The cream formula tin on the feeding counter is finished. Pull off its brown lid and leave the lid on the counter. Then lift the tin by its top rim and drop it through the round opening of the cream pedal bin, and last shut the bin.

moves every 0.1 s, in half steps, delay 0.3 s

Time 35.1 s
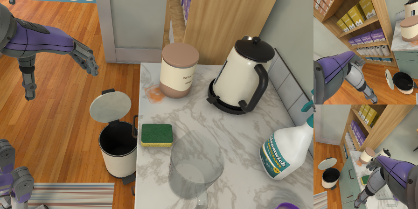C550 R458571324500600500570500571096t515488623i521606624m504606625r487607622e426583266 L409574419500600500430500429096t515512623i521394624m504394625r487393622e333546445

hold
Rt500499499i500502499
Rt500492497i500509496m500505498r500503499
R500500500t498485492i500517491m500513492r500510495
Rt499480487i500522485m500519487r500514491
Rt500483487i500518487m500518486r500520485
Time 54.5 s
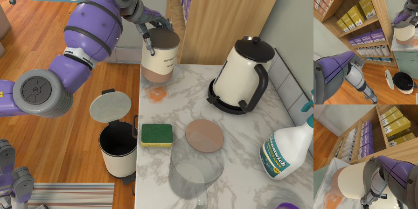C550 R503599399540590481544500590096t502498623i524633608m504625615r485626611e446585325 L410574419500600500430500429096t515512623i521394624m504394625r487393622e333546445

R404494531
R406494531
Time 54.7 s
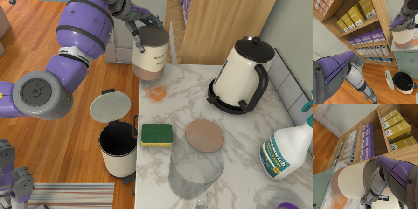C550 R496599401540590481544500590096t502498623i524633608m504625615r485626611e446586325 L410574419500600500430500429096t515512623i521394624m504394625r487393622e333546445

R406496531e497498522
R408506530e497500526
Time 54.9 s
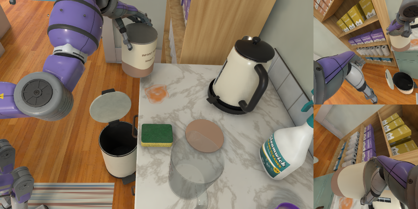C550 R486599404540590481544500590096t502498623i524633608m504625615r485626611e446587325 L410574419500600500430500429096t515512623i521394624m504394625r487393622e333546445

R408518530e497506526
R423542524e497518522
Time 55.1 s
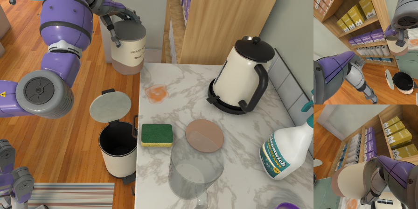C550 R475599408540590481544500590096t502498623i524633608m504625615r485626611e445587328 L410574419500600500430500429096t515512623i521394624m504394625r487393622e333546445

R435558521e495530518
R459576514e496540508
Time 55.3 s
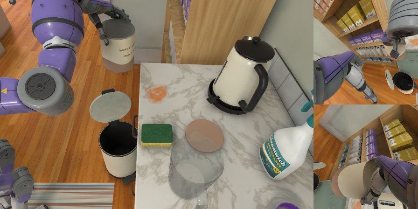C550 R467600410540590481544499590096t502498623i524633608m504625615r485626611e445587329 L410574419500600500430500429096t515512623i521394624m504394625r487393622e333546445

R476586509e496544498
R488592503e497546488
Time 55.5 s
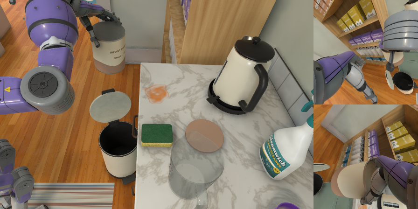C550 R460606413540590481544500590096t502498623i524633608m504625615r485626611e445589332 L409574419500600500430500429096t515512623i521394624m504394625r487393622e333547445

R496590502e497542484
R498590500e495542484
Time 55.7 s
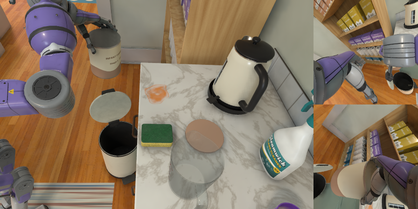C550 R455617414539590481544500590096t502498623i524633608m504625615r485626611e444596332 L410574419500600500430500429096t515512623i521394624m504394625r487393622e333547445

R498592500e493542486
R498594500e491542486
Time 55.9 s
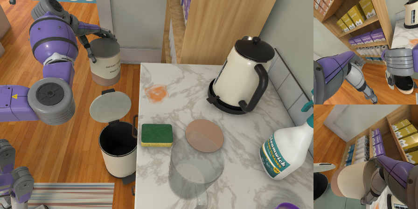C550 R455625415539590481544500590096t502498623i524633608m504625615r485626611e444598332 L410574419500600500430500429096t515512623i521394624m504394625r487393622e333546445

R498594500e491540488
R498590500e488540491
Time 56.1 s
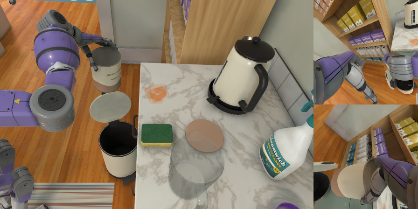C550 R455637415539590481544500590096t502498623i524633608m504625615r485626611e443605330 L410574419500600500430500429096t515512623i521394624m504394625r487393622e333546445

R498592500e488538493
R498592500
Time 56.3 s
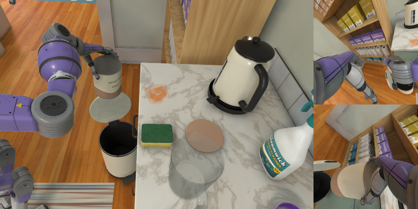C550 R455645415539590481544500590096t502498623i524633608m504625615r485626611e442607329 L410574419500600500430500429096t515512623i521394624m504394625r487393622e333546445

R500590500
R500592500
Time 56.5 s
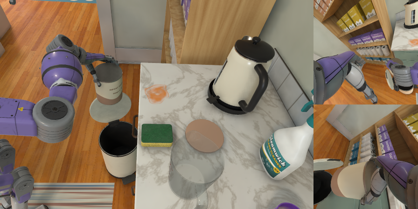C550 R455656415539590481544500590096t502498623i524633608m504625615r485626611e441612328 L410574419500600500430500429096t515512623i521394624m504394625r487393622e333546445

R500588500
R500588500
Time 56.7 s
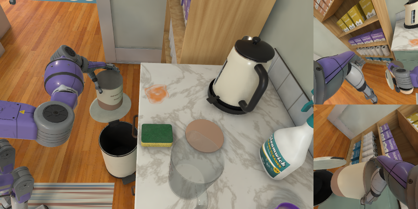C550 R455666415539590481544500590096t502498623i524633608m504625615r485626611e440616328 L410574419500600500430500429096t515512623i521394624m504394625r487393622e333547445

R502586500e482532509
R502586500e479530511
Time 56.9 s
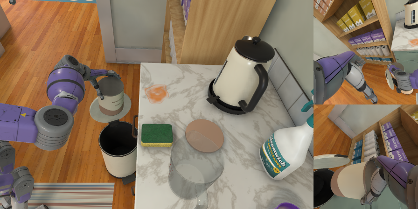C550 R455676415539590481544500590096t502498623i524633608m504625615r485626611e438620328 L410574419500600500430500429096t515512623i521394624m504394625r487393622e333547445

R504584500e477532513
R504582500e475532517
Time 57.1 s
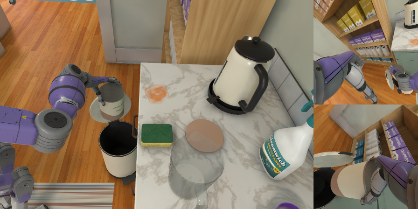C550 R455686415539590481544500590096t502498623i524633608m504625615r485626611e435625328 L410574419500600500430500429096t515512623i521394624m504394625r487393622e333547445

R502578500e475532519
R502568500e475528519
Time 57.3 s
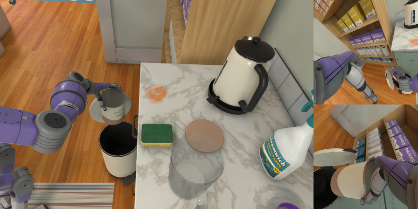C550 R456696415539590481544500590096t502498623i524633608m504625615r485626611e433628329 L410574419500600500430500429096t515512623i521394624m504394625r487393622e333547445

R502562500
R502552502
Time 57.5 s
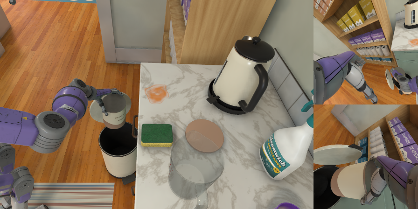C550 R457707415539590481544500590096t502498623i524633608m504625615r485626611e429633332 L410574419500600500430500429096t515512623i521394624m504394625r487393622e333546445

R502546500
R502536500
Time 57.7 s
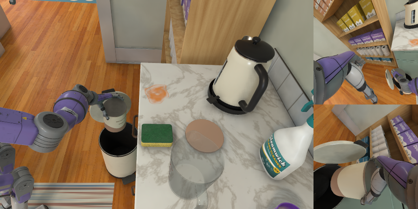C550 R457712414539590481544500590096t502498623i524633608m504625615r485626611e428635333 L410574419500600500430500429096t515512623i521394624m504394625r487393622e333547445

R500530500
R500522502
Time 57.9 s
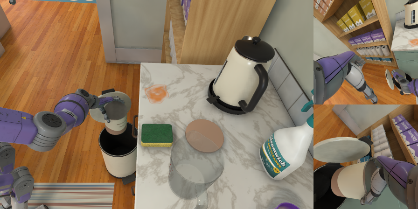C550 R457718415539590481544500590096t502498623i524633608m504625615r485626611e425637336 L410574419500600500430500429096t515512623i521394624m504394625r487393622e333546445

R500516500
hold
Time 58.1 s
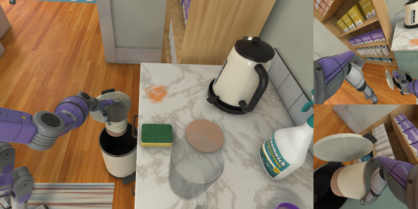C550 R458723414539590481543500590096t502498623i524633608m504625615r485626611e423639337 L410574419500600500430500429096t515512623i521394624m504394625r487393622e333546445

hold
hold
